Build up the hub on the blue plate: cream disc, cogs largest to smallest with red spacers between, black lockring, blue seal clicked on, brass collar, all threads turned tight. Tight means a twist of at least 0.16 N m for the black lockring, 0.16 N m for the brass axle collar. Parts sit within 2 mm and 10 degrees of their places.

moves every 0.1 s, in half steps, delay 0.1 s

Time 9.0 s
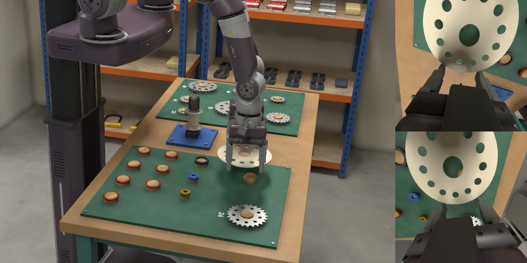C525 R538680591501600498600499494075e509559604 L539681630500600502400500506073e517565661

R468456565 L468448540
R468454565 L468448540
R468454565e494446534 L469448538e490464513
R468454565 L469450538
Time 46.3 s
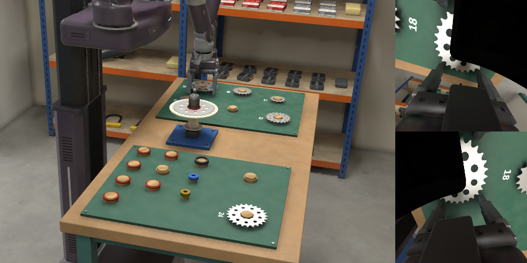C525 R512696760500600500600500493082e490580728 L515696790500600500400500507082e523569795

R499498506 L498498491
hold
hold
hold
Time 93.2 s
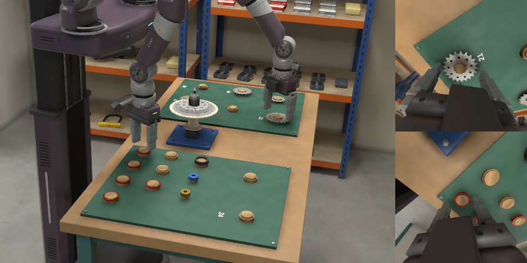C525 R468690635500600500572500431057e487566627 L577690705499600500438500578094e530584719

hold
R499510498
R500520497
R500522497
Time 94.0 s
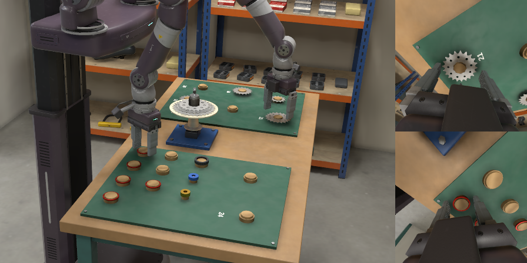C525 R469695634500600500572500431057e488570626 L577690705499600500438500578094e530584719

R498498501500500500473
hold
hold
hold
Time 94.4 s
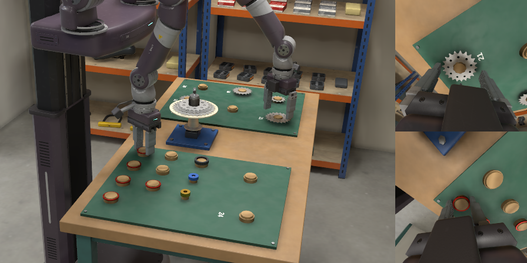C525 R469695634500600500572500431041e488570626 L577690705499600500438500578094e530584719

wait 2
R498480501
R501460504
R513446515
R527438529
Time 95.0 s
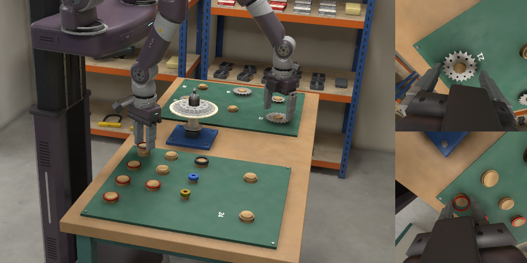C525 R470688635500600500572500431042e487563629 L577690705499600500438500578094e530584719

R544432544
R556428555
R561426558
R560424557
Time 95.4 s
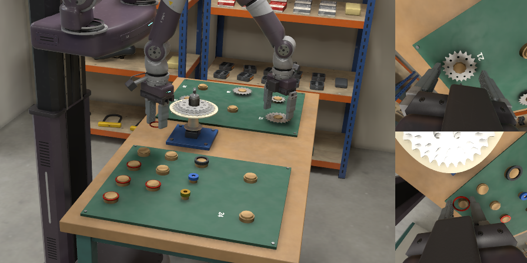C525 R479675644500600499572499431041e487550641 L577691705499600500438500578094e530584719

R560424557
R559426555
R562430555
R562436555
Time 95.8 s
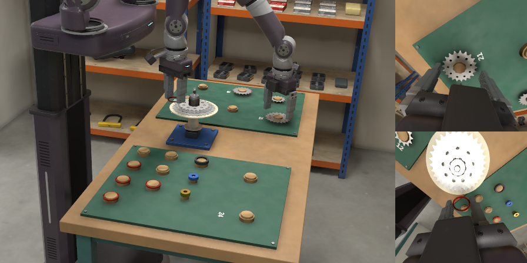C525 R493658658500600500572500430041e480531656 L577690705499600500438500578094e530584719

R558458554
R548486546
R531516528
R514536514
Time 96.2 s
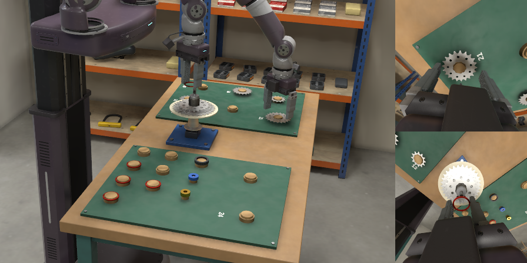C525 R503653667500600499572500431041e479529661 L577690705499600500438500578094e530584719

R504538505
R498530501
R497516500
hold
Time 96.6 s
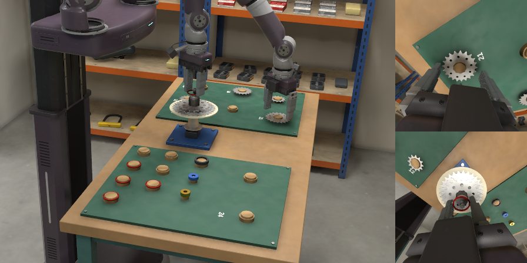C525 R504661668500600500572500431041e484536663 L577691705499600500438500578094e530584719

hold
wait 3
R497498497
hold
R497498500
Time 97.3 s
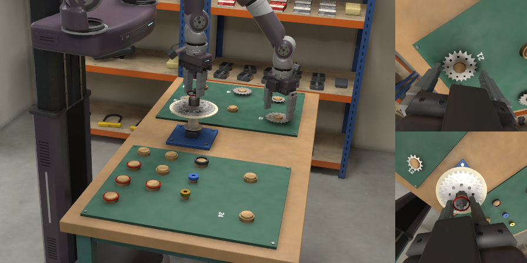C525 R505661668500600500572500431041e484536663 L577691705499600500438500578094e530584719

hold
hold
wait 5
R500498500 L497500500
R503500500 L497504500
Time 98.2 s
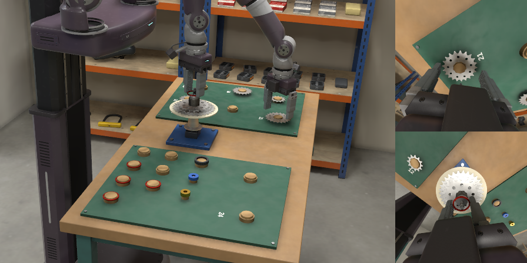C525 R505661668500600500572500431041e484536663 L577691705499600500438500578094e530584719

R502504499 L499506498500502497500
R499508498 L499508498
R497510500 L497506497
R497510500 L496506498
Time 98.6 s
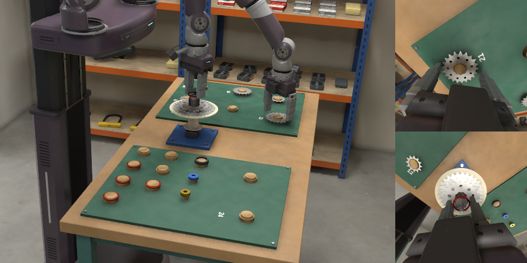C525 R505662668500600500572500431041e485537663 L577693705500600500438500579094e529585719

R497510500 L497504500
R497510500 L497504500
R497514500 L497504500
R497520500 L497504500
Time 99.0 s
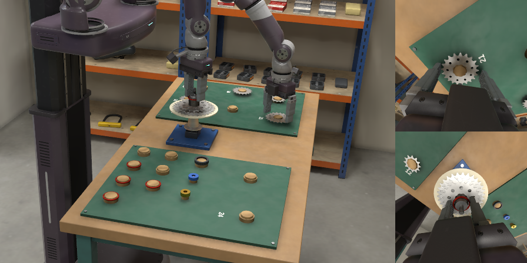C525 R505665668500600500572500431041e486539664 L577694705500600500438500579094e529587719

R499524498 L500504500
R497522500 L500502500
R497512500 L497500500
hold
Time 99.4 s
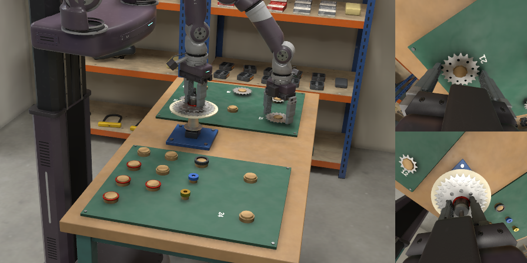C525 R505670668500600500572500431041e488543664 L577695705501600500438500579094e529588719

hold
hold
R497500500500500500516 L497498500500500500482
hold
hold
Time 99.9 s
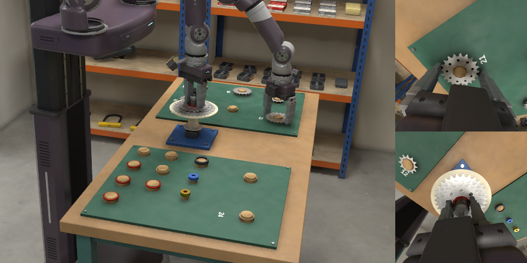C525 R505670668500600500572500431045e488544664 L577695705500600500438500579094e529588719

hold
hold
hold
R497480500 L496482501
R496460498 L493464501
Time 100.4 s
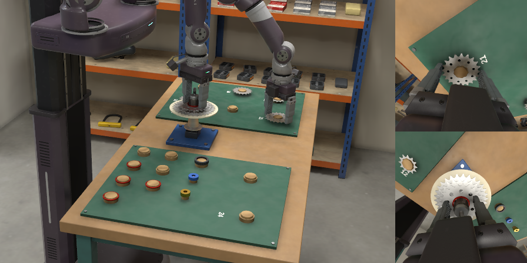C525 R505670668500600500572500431057e488544664 L578695705501600500438501579087e529588719

R495446497 L479450494
R490444491 L462450482500498500500
R480464475 L443448469
R467492457 L427448459
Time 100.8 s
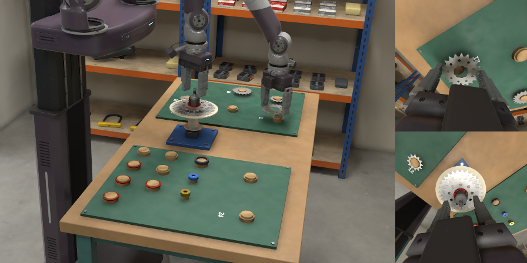C525 R504659667500600500572500431057e483535663 L572686703501600500438501578087e528577717

R452518439 L419448456
R441536426 L416450455
R438546422 L413448455
R436548420 L413448455500498503500
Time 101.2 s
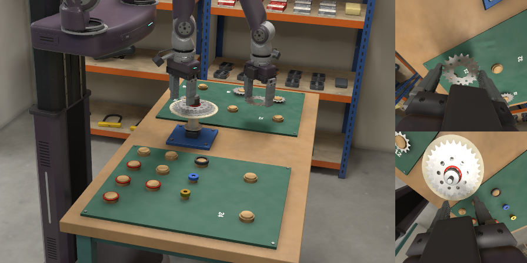C525 R492665651500600500572500431057e484538650 L553674692502600500438501578087e518557709

R438546422 L415448457
R436546420499500498500 L415448457
R436548420 L415450457
R438550422 L415450457
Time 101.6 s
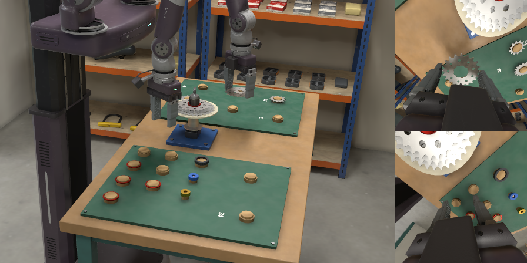C525 R480675634500600501572501431057e484548631 L536663683501600500437500577087e507545703

R439548421 L416450455498498501500
R439546423 L415452457
R447540433 L412460456
R455534446e475542417 L415472457e465482490
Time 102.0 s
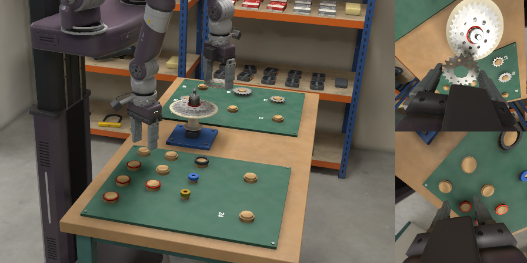C525 R469684619500600501572501431057e478556614 L520654675502600500436501577087e497537700

R471526465 L425488463
R483522480 L440504469
R495512491 L461522481
L479534494
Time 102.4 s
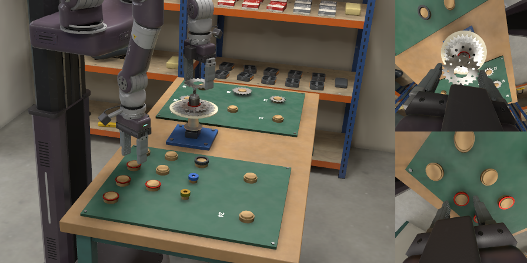C525 R463690612500600501572500431057e473563601 L506653667501600501436500577087e487534696

L492534499
L497526500
L498514501
hold
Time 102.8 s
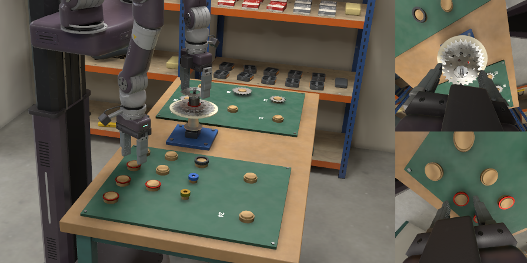C525 R463690612500600500572500431057e473564601 L505660667501600500436500577087e488539692

hold
hold
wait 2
R501498504 L500498503
hold
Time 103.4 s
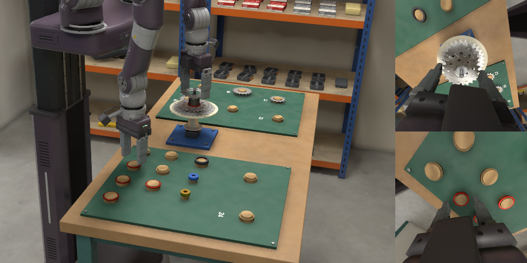C525 R463690612500600500572500431057e473564601 L505660667501600500436500577087e488539692

L500498503
hold
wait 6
R498502501 L498498504
R498506501 L497498505
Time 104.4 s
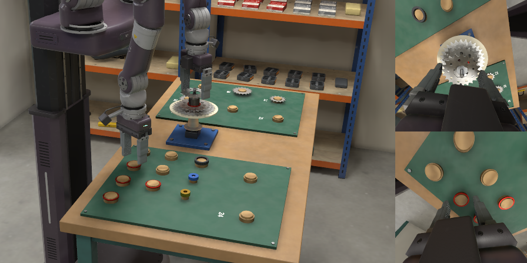C525 R464690612500600500572500431057e473564601 L505660667501600500436500577087e488539692

R498508501 L497504505
R500508503 L497510505
R500508503 L498512504
R498508501 L500510503
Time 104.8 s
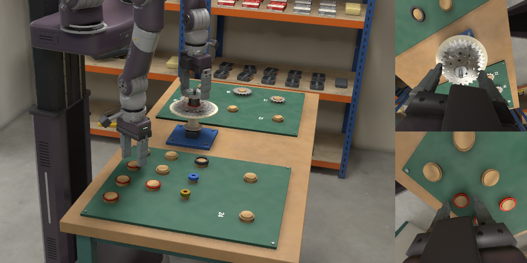C525 R463692612500600500572500431057e473566601 L504661667501600500436500577087e488540692

R498506501 L500510503
R500504503 L500512503
R500504503 L497516503
R498504501 L497518503
